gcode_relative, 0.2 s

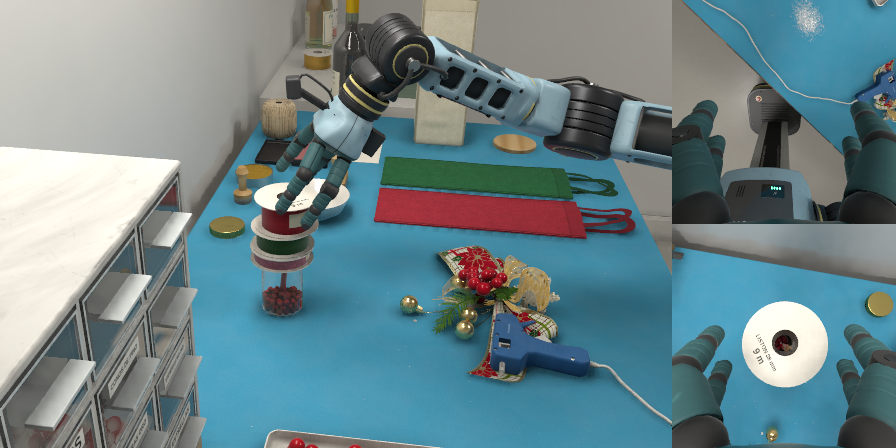R 561 -645 176, 45 -31 -83, -56 -83 1, 104, tips 18 -60 131, 19 61 131, -19 60 131, -19 -60 131. L 444 -73 325, 0 0 -100, 0 -100 0, 112, tips 19 66 131, 19 -66 131, -19 -66 131, -19 66 131. Camera 1066 73 594, -55 -69 -47, -79 61 3

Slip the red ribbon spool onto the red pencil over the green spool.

T1 G91 G1 X-14.0 Y10.1 Z29.7 A0.0 B0.0 C0.0 S104.8
